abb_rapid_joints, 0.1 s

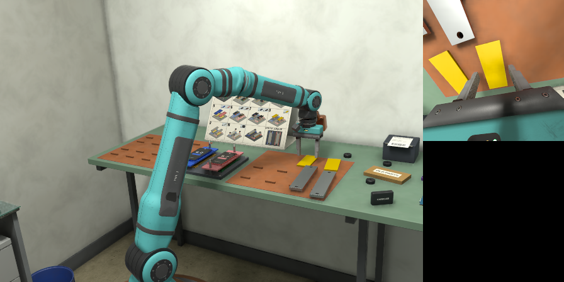R joints 42 17 94 0 69 -23, 617 -496 38, 0 0 -100, 32 95 0, 64. Base. Camera -1101 -532 683, 92 23 -32, 22 -97 -7
MoveAbsJ [41.7,16.6,93.9,0.1,69.4,-23.4], vmax, fine, tool0;
g_MoveTo 63.8;
Set_base [0.0,0.0,0.0];

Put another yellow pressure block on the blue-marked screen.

MoveAbsJ [41.7,17.1,95.0,0.1,67.8,-23.3], vmax, fine, tool0;
Set_base [-0.1,0.0,0.0];
